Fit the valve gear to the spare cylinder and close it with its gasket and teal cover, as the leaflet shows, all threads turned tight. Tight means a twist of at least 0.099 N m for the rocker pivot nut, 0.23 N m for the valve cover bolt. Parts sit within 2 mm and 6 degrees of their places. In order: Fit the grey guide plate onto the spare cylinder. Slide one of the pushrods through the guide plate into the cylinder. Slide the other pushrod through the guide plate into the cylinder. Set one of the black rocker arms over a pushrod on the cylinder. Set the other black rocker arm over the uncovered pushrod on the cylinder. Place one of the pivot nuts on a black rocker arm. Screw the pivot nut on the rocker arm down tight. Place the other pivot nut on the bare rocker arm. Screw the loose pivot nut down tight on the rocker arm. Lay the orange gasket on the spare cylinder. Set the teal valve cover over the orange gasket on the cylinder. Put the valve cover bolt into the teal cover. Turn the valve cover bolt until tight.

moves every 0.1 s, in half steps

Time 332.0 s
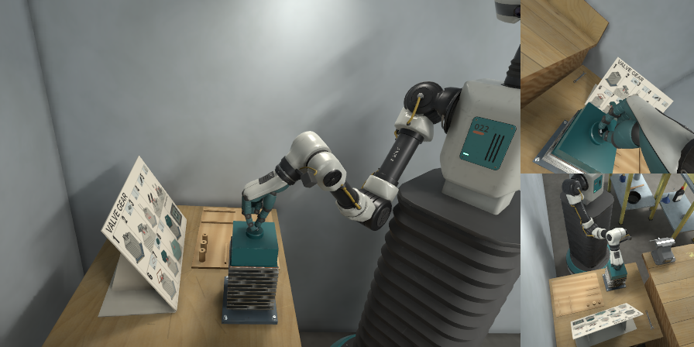C525 R508609414496600497400496493000t508542624i524554626m507544569r490542562l478541556e588612446

hold
Rt510507498i496491496
Rt510509497
Rt510510496i497489495
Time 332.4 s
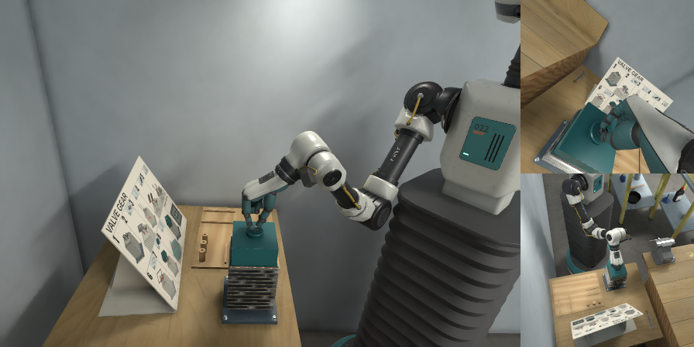C525 R508609414496600497400496493000t511539625i521556626m507544569r490542562l478541556e588612446

Rt509511495i498488495
Rt508512495i498488495
Rt508513495i499487495
hold
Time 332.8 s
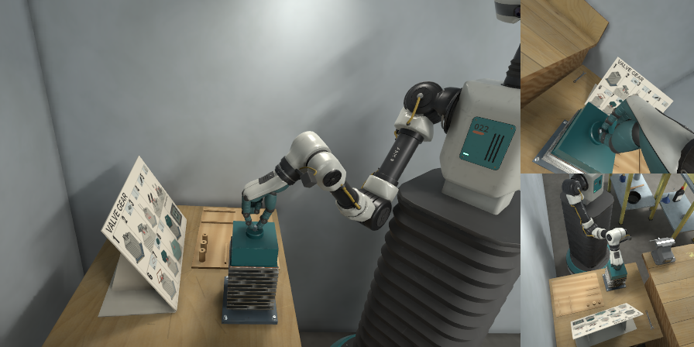C525 R508609414497600497400496493000t515537625i516557625m507544569r490542562l478541556e588612446

Rt503499500i499502500
Rt502496500i499505500
Rt501496500i500504500
Rt497498500i504502500
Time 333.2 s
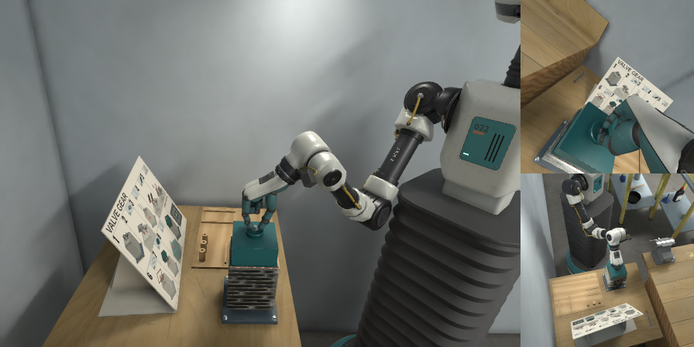C525 R508609414497600497400496493004t517534625i516561625m507544569r490542562l478541556e588612446

Rt491501500i508499500
Rt489504500i510496500
Rt492506500i507495500
Rt499507499i502493499
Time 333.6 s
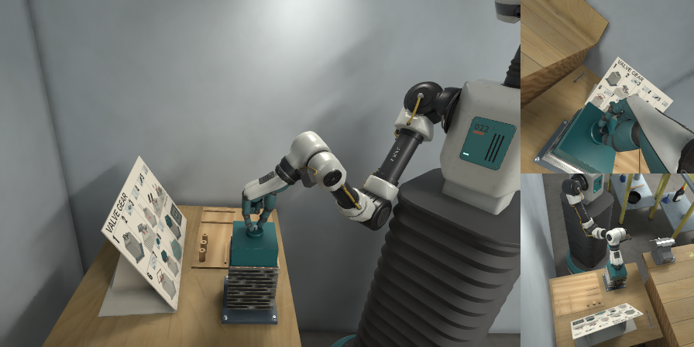C525 R508609414497600497400496493000t506538625i527557626m507544569r490542562l478541556e588612446

Rt506510498i496490497
Rt510512498i495488496
Rt510506499i495492497
Rt510506499
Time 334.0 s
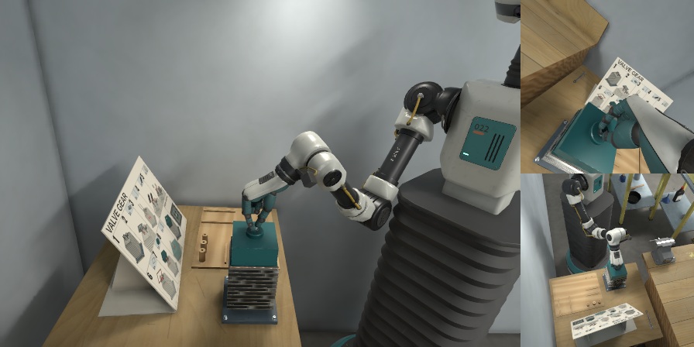C525 R508609414496600497400496493000t509541625i523555625m507544569r490542562l478541556e588612446

Rt510507498
Rt510509497i497491496
Ri497490495
Rt509511496i497489495
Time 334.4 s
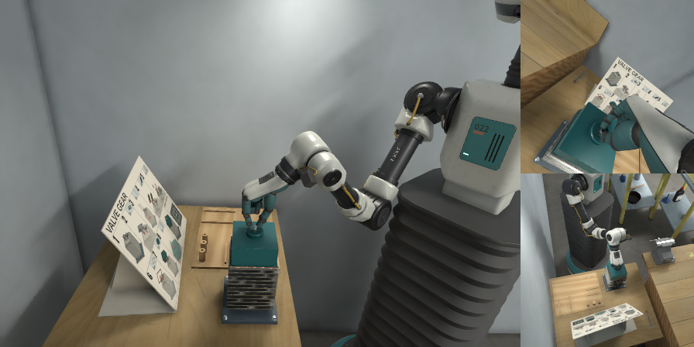C525 R508609414497600497400496493000t512539625i520557625m507544569r490542562l478541556e588612446

Rt509512495
Rt508513495
Ri500487496
Rt503499500i498501500
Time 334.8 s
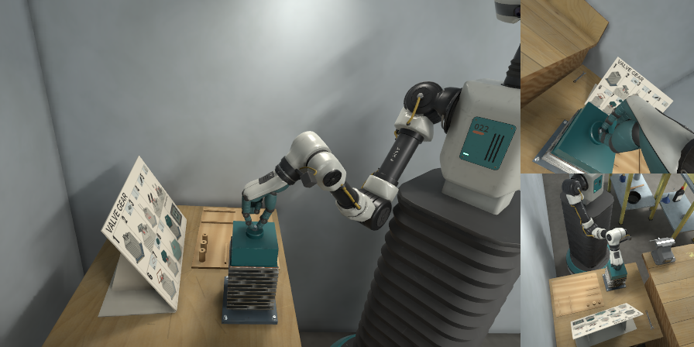C525 R508609414497600497400496493000t515538625i516557626m507544569r490542562l478541556e588612446

Rt503496500i498503500
Rt503496500i500504500
Rt499497500i502503500
Rt493500500i507501500
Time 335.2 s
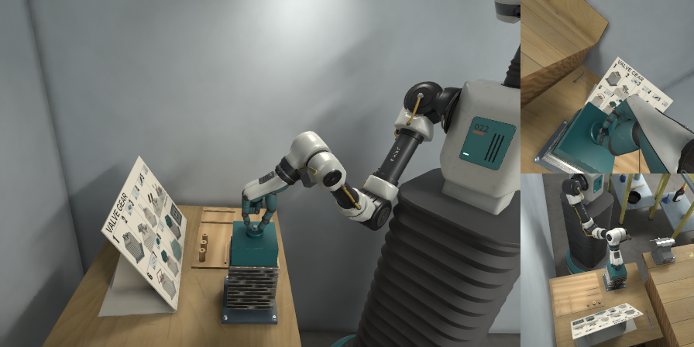C525 R508609414497600497400496493004t516533625i517561626m507544569r490542562l478541556e588612446

Rt489503500i510497500
Rt490506500i509495500
Rt496507499i504494499
Rt504509499i498491498
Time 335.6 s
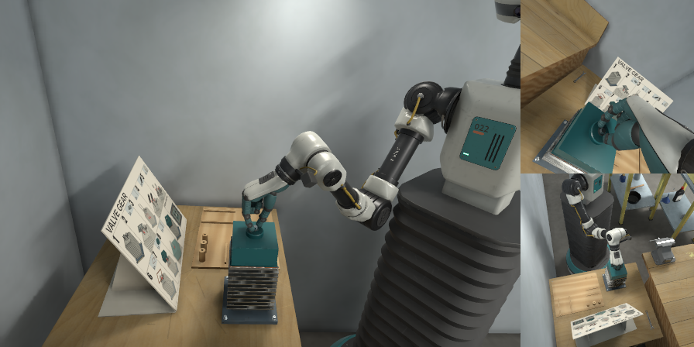C525 R508609414497600497400496493000t506540624i527556625m507544569r490542562l478541556e588612446

Rt509511498i494488496
Rt511507499i495491497
Ri496492497
Rt510507498
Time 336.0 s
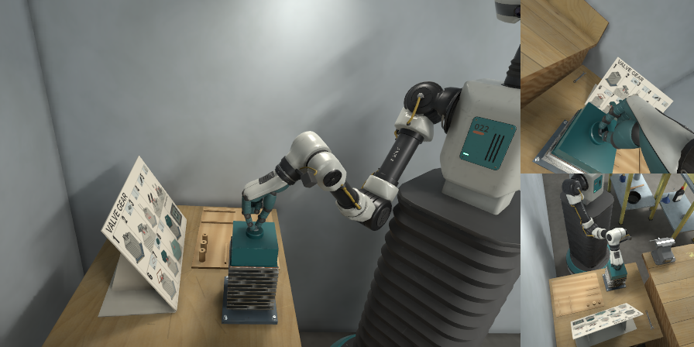C525 R508609414496600497400496493000t510541625i523555626m507544569r490542562l478541556e588612446

Rt510508497i497491496
Rt510509497i497490496
Rt509510496i496489495
Rt509512496
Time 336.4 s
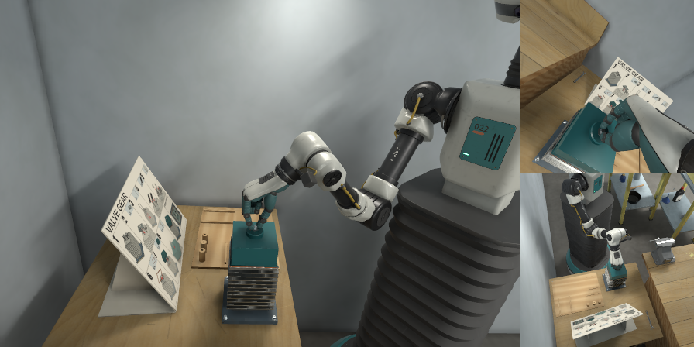C525 R508609414497600497400496493000t512538625i519557626m507544569r490542562l478541556e588612446

hold
Rt508514495
Rt504500500i499500500
Rt503498500i498502500
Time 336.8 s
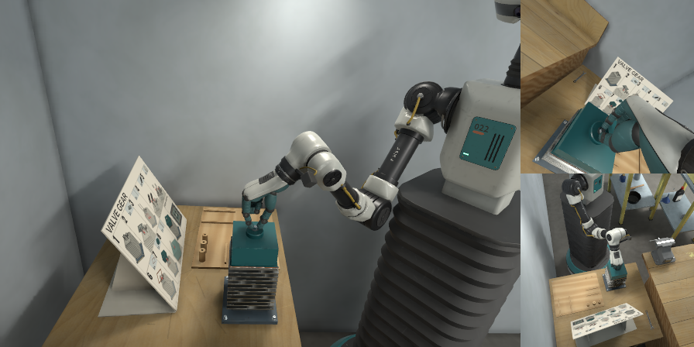C525 R508609414497600497400496493000t515537625i517558626m507544569r490542562l478541556e588612446

Rt503496500i498504500
R502498499t501497499i500503499
Rt496498499i505502499
Rt490502500i509499500
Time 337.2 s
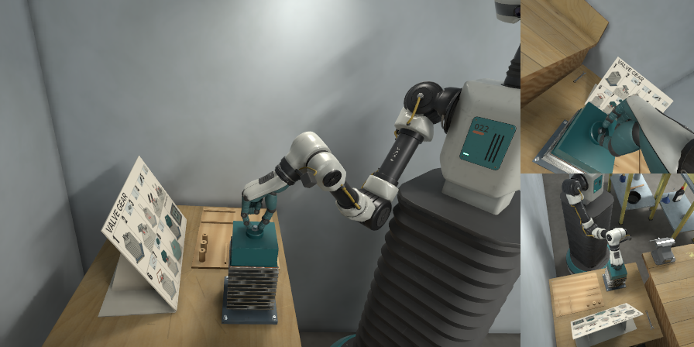C525 R508609414497600497400496493004t514534624i519561625m507544569r490542562l478541556e588612446

Rt489505500i510496500
Rt493506500i506494500
Rt500508499i500492499
Rt507510498i495489497
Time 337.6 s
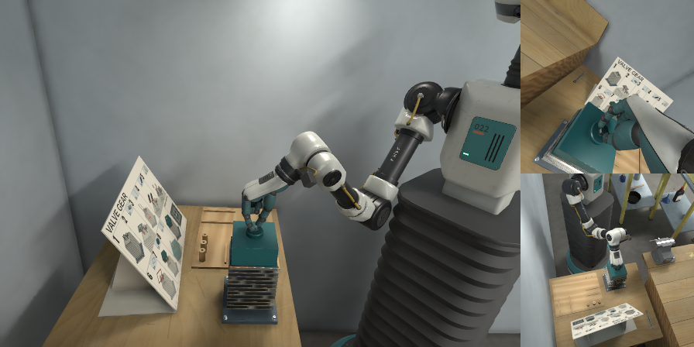C525 R508609414497600497400496493000t507541624i526555625m507544569r490542562l478541556e588612446

Rt510511498i495488496
Rt510506499i496492497
hold
Rt510507498i496491496
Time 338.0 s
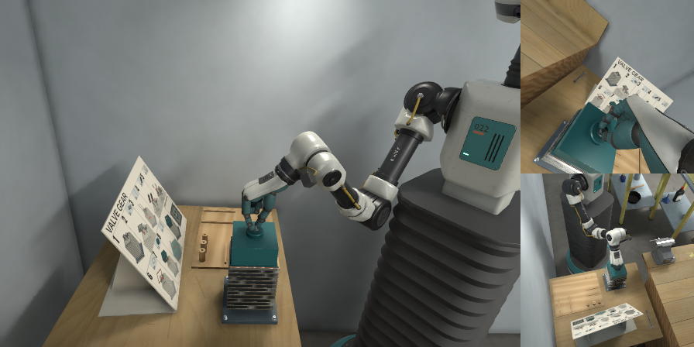C525 R508609414496600497400496493000t509541625i523555625m507544569r490542562l478541556e588612446

Rt510508497
Rt510510496
Ri497489495
Rt509512496i498488495
